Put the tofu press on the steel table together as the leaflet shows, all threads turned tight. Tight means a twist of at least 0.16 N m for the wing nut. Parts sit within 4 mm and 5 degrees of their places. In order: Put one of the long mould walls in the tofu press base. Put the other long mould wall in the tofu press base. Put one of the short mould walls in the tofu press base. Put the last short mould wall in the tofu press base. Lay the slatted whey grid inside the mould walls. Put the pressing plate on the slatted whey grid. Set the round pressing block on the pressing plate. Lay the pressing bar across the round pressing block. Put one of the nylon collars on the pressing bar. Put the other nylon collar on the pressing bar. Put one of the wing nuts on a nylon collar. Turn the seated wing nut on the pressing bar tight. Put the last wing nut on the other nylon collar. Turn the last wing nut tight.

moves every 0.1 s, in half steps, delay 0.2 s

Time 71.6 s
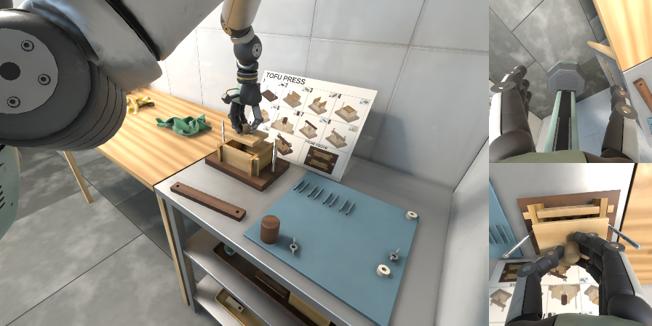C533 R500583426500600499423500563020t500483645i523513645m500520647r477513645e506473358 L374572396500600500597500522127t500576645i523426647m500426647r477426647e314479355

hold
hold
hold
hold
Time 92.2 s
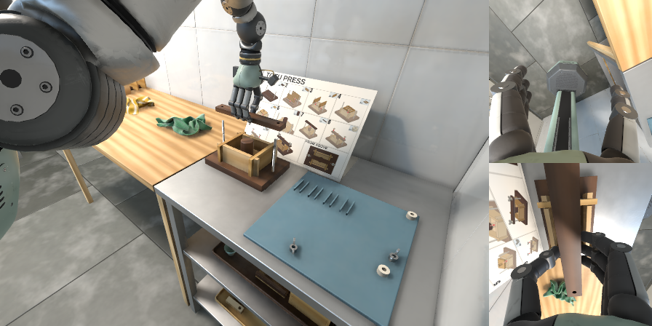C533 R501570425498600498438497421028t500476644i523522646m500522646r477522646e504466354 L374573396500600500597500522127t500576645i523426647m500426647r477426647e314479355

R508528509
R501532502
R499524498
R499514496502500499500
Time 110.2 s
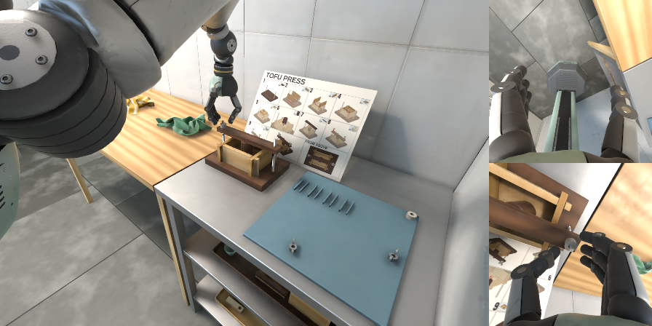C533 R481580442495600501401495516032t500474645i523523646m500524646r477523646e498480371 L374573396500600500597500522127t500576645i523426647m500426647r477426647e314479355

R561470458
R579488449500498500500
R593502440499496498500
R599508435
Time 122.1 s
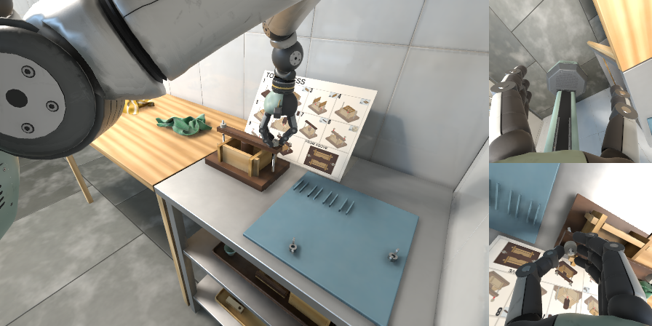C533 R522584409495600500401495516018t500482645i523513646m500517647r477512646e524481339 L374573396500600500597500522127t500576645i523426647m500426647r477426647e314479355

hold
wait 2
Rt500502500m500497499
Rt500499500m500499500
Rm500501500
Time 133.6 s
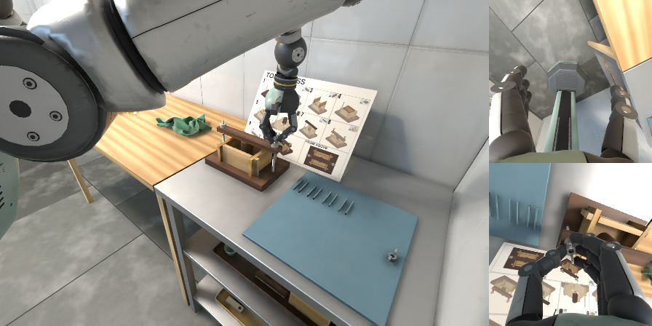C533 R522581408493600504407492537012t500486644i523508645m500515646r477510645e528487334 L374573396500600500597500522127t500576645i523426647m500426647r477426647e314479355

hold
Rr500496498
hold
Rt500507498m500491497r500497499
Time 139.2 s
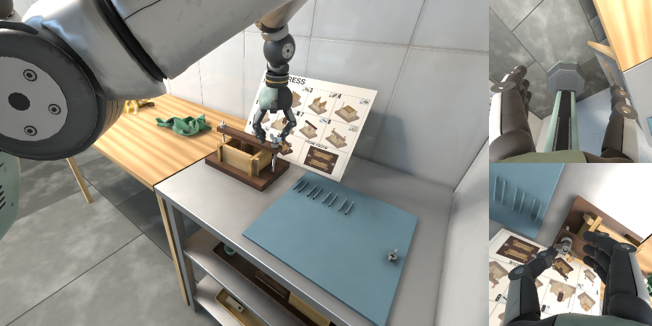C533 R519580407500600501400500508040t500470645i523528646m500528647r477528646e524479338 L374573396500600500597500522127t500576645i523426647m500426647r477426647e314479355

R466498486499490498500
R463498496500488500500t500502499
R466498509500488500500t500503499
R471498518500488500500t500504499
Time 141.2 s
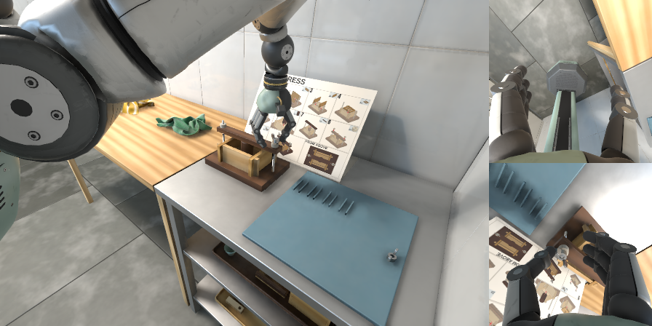C533 R518580404501600500401501485044t500467646i523528646m500528647r477528646e524477334 L374572396500600500597500522127t500576645i523426647m500426647r477426647e314479355

R465498508t500504499
R470498517t500505499
R480498526t500506499
R490498532t500506499
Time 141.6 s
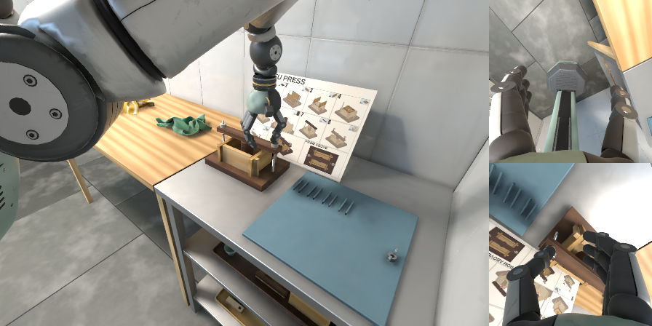C533 R511580403501600500401501485044t500466646i523528646m500528647r477528646e524477335 L374573396500600500597500522127t500576645i523426647m500426647r477426647e314479355

R501498533
R514498530t500503499
R525498521
R532498510t500499500
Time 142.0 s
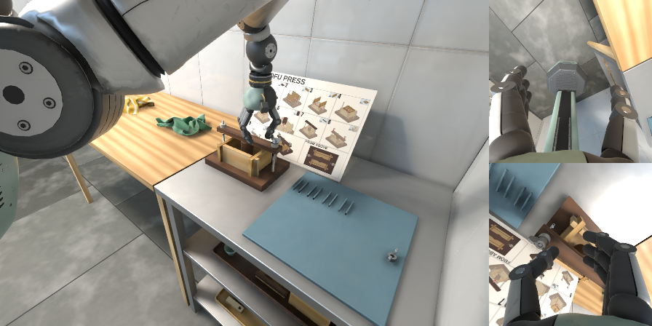C533 R509580410501600500401501485037t500473644i523528646m500528647r477528646e521477342 L374573396500600500597500522127t500576645i523426647m500426647r477426647e314479355

R533498499t500497501
R531498488t500496501
R528498477t500495501
R522500470t500494501
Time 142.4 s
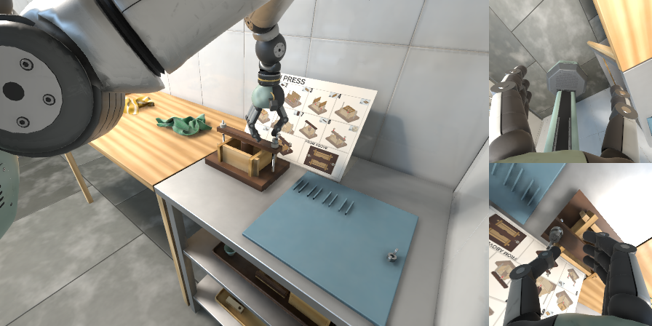C533 R516580413500600500401501485035t500475644i523528646m500528647r477528646e520477343 L374573396500600500597500522127t500576645i523426647m500426647r477426647e314479355

R509498470t500494501
R500496474t500495501
R504486492
R512476506500500500500
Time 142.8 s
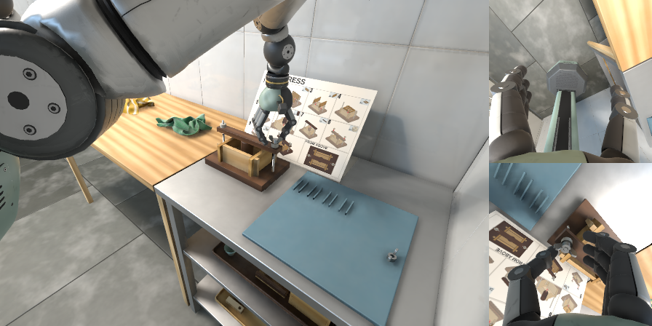C533 R520580408500600500401500485041t500470645i523528646m500528647r477528646e523478338 L374573396500600500597500522127t500576645i523426647m500426647r477426647e314479355

R510480510t500501500
R503492503t500502500
hold
Rt500502500i500499500m500498500r500499500
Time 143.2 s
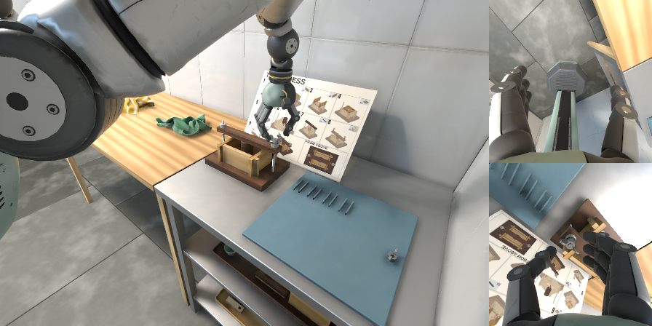C533 R521577409500600500401500485042t500468645i523528646m500528647r477528646e522477338 L374573396500600500597500522127t500576645i523426647m500426647r477426647e314479355

Rt500505500i500495500m500494500r500495500
Rt500508500i500492500m500491500r500492500
Rt500511500i500490500m500494500r500490500
Rt500506500i500495500m500494500r500495500
Rt500506500i500496500m500496500r500496500
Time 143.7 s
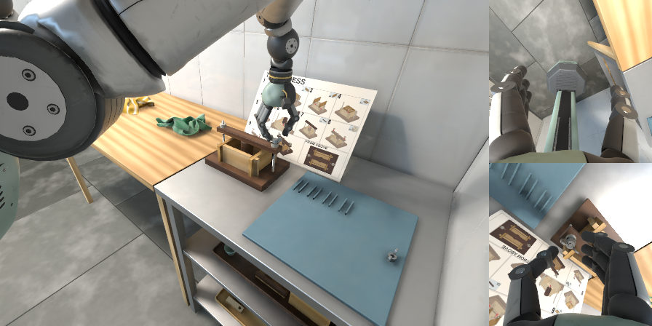C533 R521577409500600500401500485033t500472645i523524646m500523647r477524646e522477338 L374573396500600500597500522127t500576645i523426647m500426647r477426647e314479355

Rt500506498i500497499m500495499r500497499
Rt500502500i500499500m500498500r500499500
Rt500504499i500499500m500498500r500499500
Rt500500501m500501500
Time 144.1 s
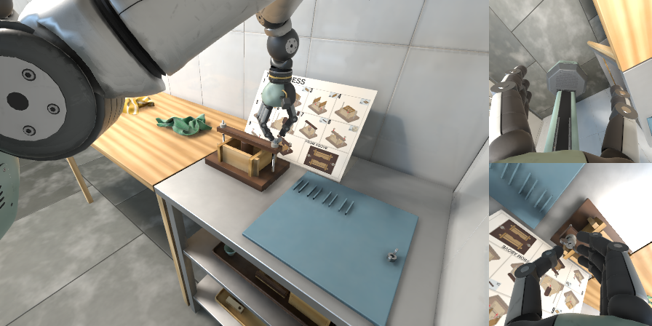C533 R521577409500600500401500485021t500479645i523518646m500518647r477518646e522477338 L374573396500600500597500522127t500576645i523426647m500426647r477426647e314479355

hold
Rt500499500m500501500
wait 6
R497504497
R499510496500504500500
R500512497500510500500
R499510498500518500500
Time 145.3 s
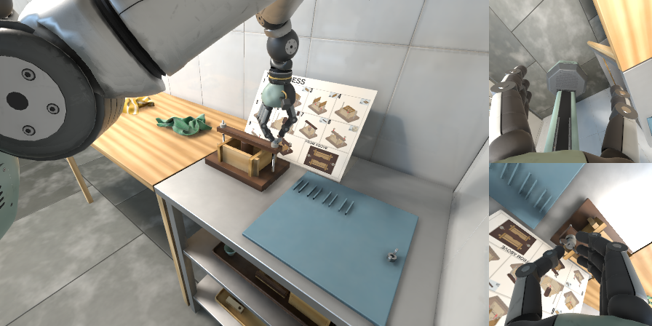C533 R521578409500600500401500485018t500482645i523517646m500517647r477517646e522477338 L374573396500600500597500522127t500576645i523426647m500426647r477426647e314479355

R497506497500540500500
R499500496501560502500
R499496496501568502500
R499498496500568500500
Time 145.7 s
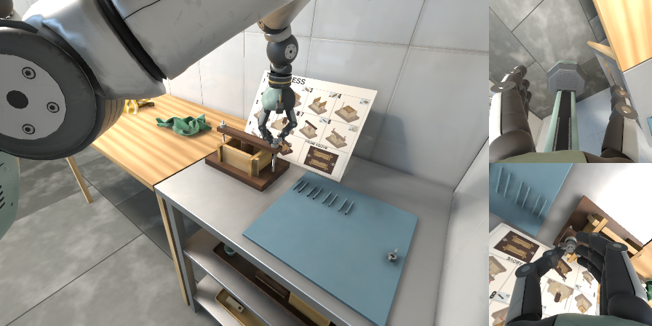C533 R521580409500600500400500508018t500481645i523517646m500517647r477517646e523480339 L374573396500600500597500522127t500576645i523426647m500426647r477426647e314479355

R497498497500568500500
R497498497500568500500e504510502
R497496497500562500500e495492504
R498498494500554500500t500501500m500499499e494490505
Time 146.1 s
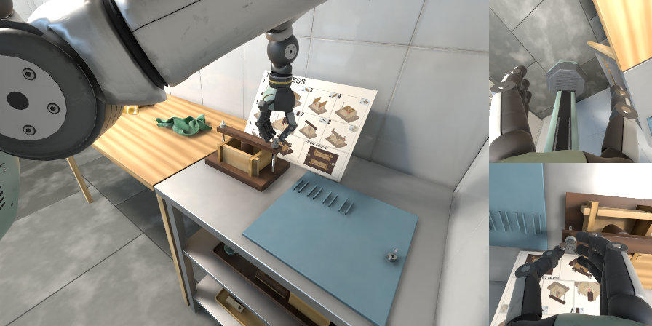C533 R522580409500600500414500550019t500481645i523517646m500518647r477517646e526484338 L374573396500600500597500522127t500576645i523426647m500426647r477426647e314479355

R496498495500544500500m500498499
R496498495501536502500
R496498495501526502500
R496496495500518500500m500497499
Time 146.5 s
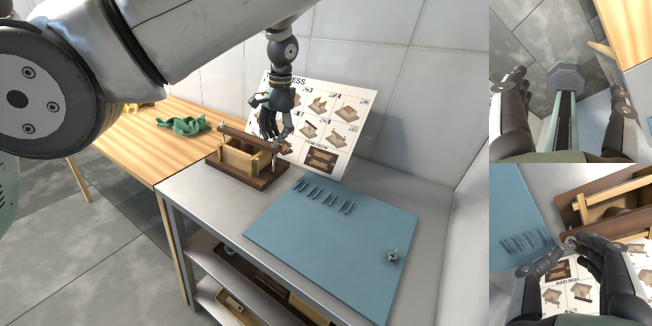C533 R522580409500600500443500582020t500480645i523517646m500518647r477517646e525483338 L374573396500600500597500522127t500576645i523426647m500426647r477426647e314478355

R496498495500510500500t500502500
Rm500496499
Rm500495499
R497498497
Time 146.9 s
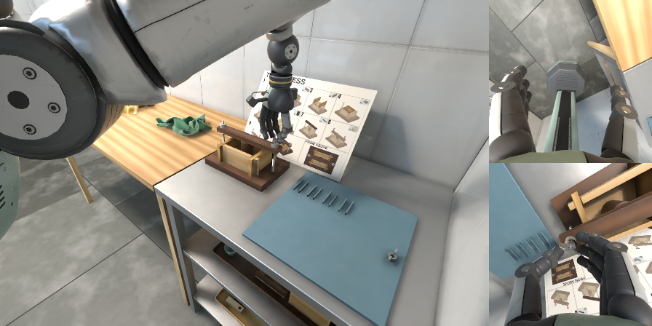C533 R522580409500600500451500587021t500480645i523517646m500519647r477517646e526484338 L374573396500600500597500522127t500576645i523426647m500426647r477426647e314478355

Rt500502500i500501500r500501500
R497498497502500499500
R497498497502498499500t500501499i500502500m500497499r500502500
R497496497500492500500
R497494497500486500500
R497484497500484500500t500498500i500503501m500500499r500503501
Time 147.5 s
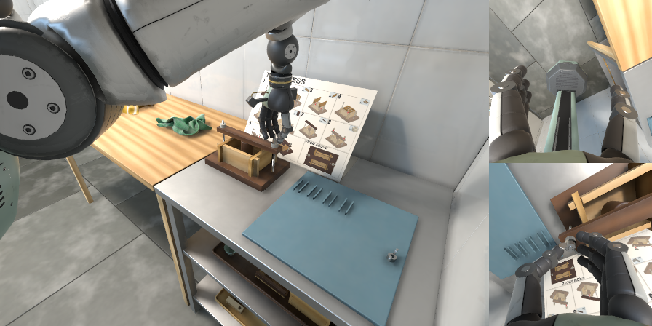C533 R522580409500600500450500586021t500480645i523518646m500518647r477518646e526484338 L374573396500600500597500522127t500576645i523426647m500426647r477426647e314479355

R499472493502482499500t500499500i500501500m500499499r500501500
R506466485502484499500t500497500i500503500m500502499r500503500
R515468475500488500500m500503500e494470479
R532478456m500504501e495466465
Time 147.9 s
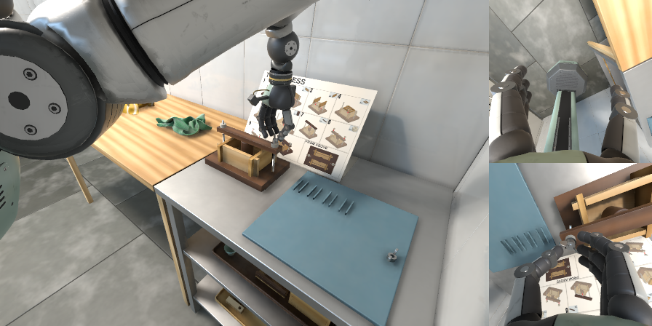C533 R521578409500600500439500579021t500479645i523520647m500518646r477520647e525482337 L374573396500600500597500522127t500576645i523426647m500426647r477426647e314478355

R543490439500498500500e505478449
R555508422e516494433
R565520412e514496432
R568528406500502500500e508494434
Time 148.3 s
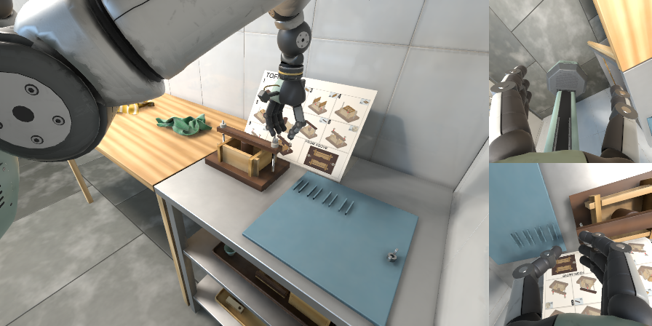C533 R528573400500600500435500576027t500477645i523522646m500521647r477522646e526477328 L374573396500600500597500522127t500576645i523426647m500426647r477426647e314479356

R568530403e502490436
R567530405500502500500e499490444
R568530403
R568530403500502500500
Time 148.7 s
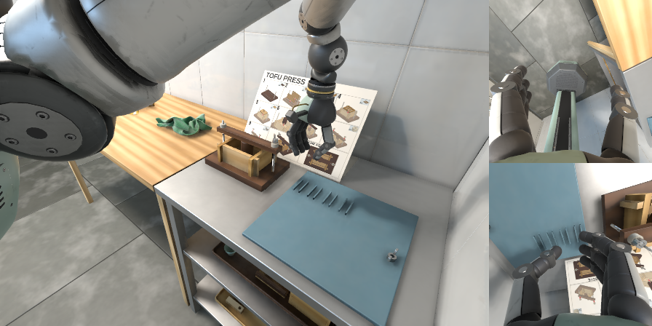C533 R542579381499600501435499576027t500477645i523522646m500521647r477522646e528475313 L374573395500600500597500522127t500576645i523426647m500426647r477426647e314479355

R570530405
R570530405500502500500
R568530403500502500500
R568528406502502499500
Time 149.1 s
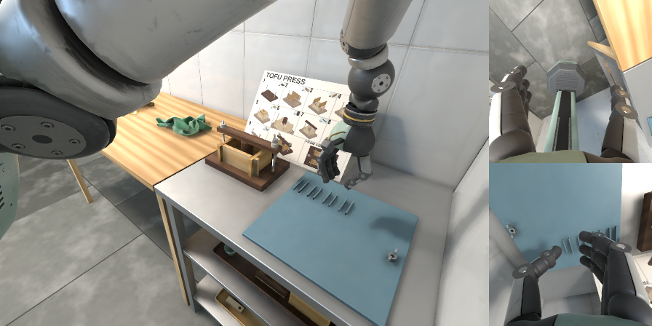C533 R557586361499600501436498577027t500477645i523522646m500521647r477522646e527473302 L374572396500600500597500522127t500576645i523426647m500426647r477426647e314479355

R563530413503502500500
R557534421500502500500
R547536434
R532536454500502500500
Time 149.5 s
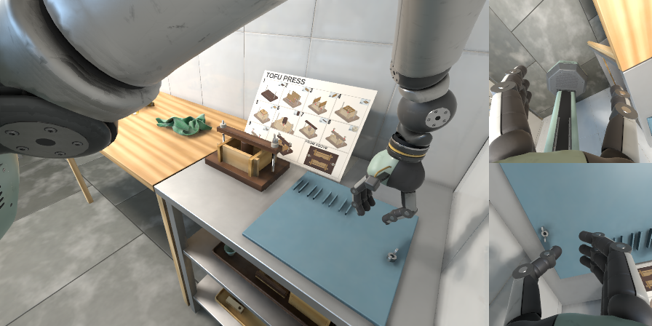C533 R570592344498600502437497578027t500477645i523522646m500521647r477522646e527475296 L374572396500600500597500522127t500576645i523426647m500426647r477426647e314479356

R519534472
R509526485
R501518494
R497508497
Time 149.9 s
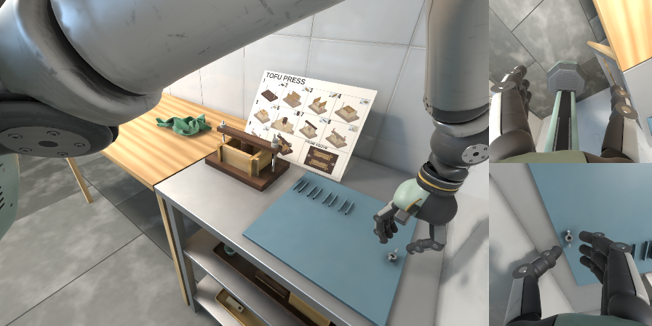C533 R580602331497600503439496579027t500477645i523522646m500521647r477522646e530480295 L374573396500600500597500522127t500576645i523426647m500426647r477426647e314479356

hold
hold
hold
hold
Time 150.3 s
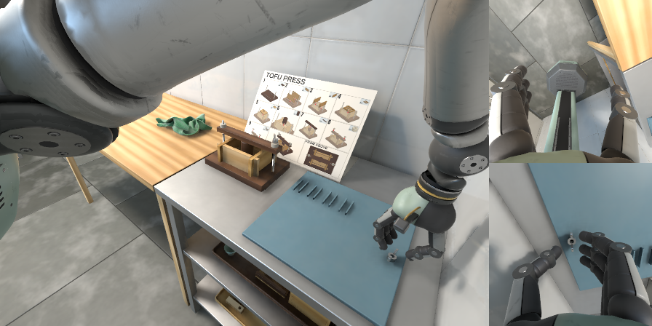C533 R580604330498600502439497579027t500477645i523522646m500521647r477522646e531482295 L374573396500600500597500522127t500576645i523426647m500426647r477426647e314479356

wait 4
R498506501
R498516504
R498528504
R498532501502502499500
R497528500
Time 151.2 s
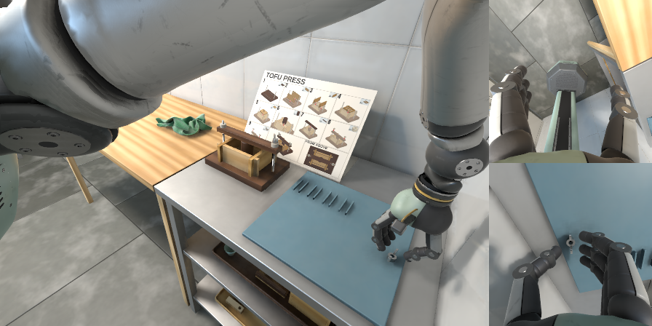C533 R580607331498600502439497579027t500477645i523522646m500521647r477522646e531483296 L374573396500600500597500522127t500576645i523426647m500426647r477426647e314479356

R497520497t500502500i500499500m500498500r500499500
R497510497t500505500i500495500m500494500r500495500
Ri500492500r500492500
Rt500505500i500495500m500494500r500495500
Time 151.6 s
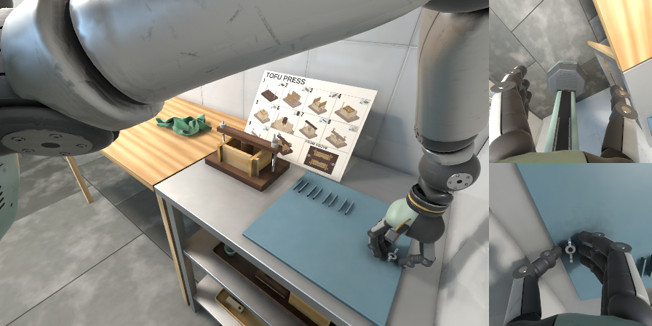C533 R580613331498600503439497579026t500477645i523522646m500521647r477522646e533487297 L374573396500600500597500522127t500576645i523426647m500426647r477426647e314479356

Rt500505500i500495500m500495500r500495500
Rt500505500i500496500m500496500r500496500
Rt500505498i500497499m500497499r500497499
Rt500515493i500493497m500492496r500493497
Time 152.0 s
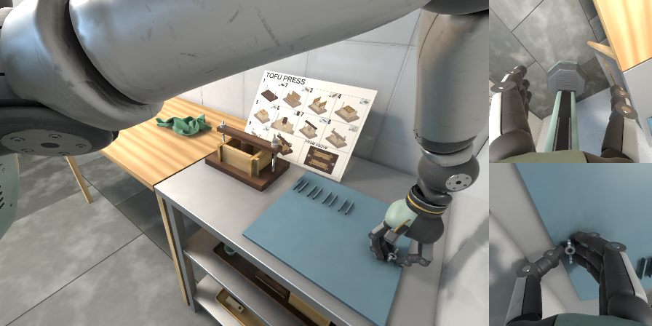C533 R580613331498600503439497579015t500482645i523515647m500515647r477515647e533487297 L374573396500600500597500522127t500576645i523426647m500426647r477426647e314479356

R499498498t500522488i500490495m500487494r500490495
R499488498t500518491i500492497r500492497
R499476498t500511496i500496499m500486495r500496499
R496458501500498500500i500496499r500495499
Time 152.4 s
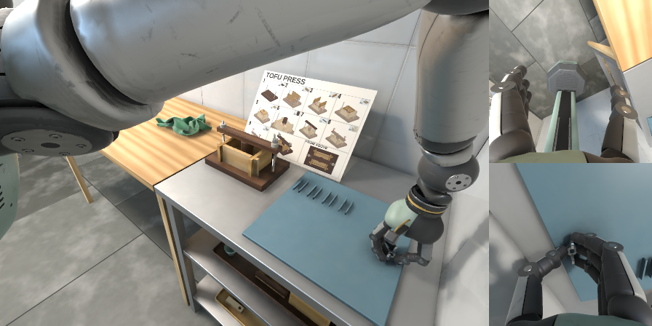C533 R580613331498600503439497579011t500487643i523510645m500516647r477510645e533487297 L374573396500600500597500522127t500576645i523426647m500426647r477426647e314479356

R491446505t500511496m500485495
R478438518500494500500m500486495
R465438533500488500500t500511496r500497499
R449446552500482500500t500510496i500497499m500488495r500498499
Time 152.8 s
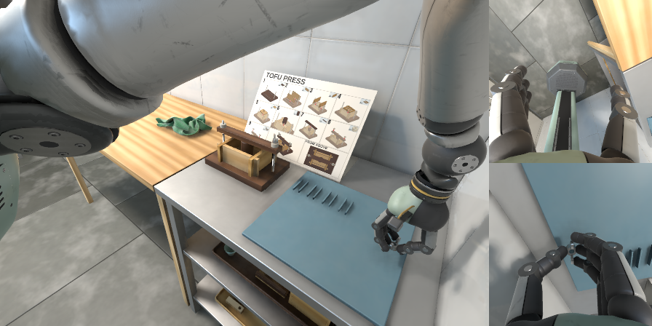C533 R579604333498600503438497579011t500486644i523510645m500515647r477509645e531483296 L374573396500600500597500522127t500576645i523426647m500426647r477426647e314479355

R436458564498478501500t500509496
R427466575498474501500i500498499m500489496r500499499
R422470579500472500500t500508497
R420470580500472500500
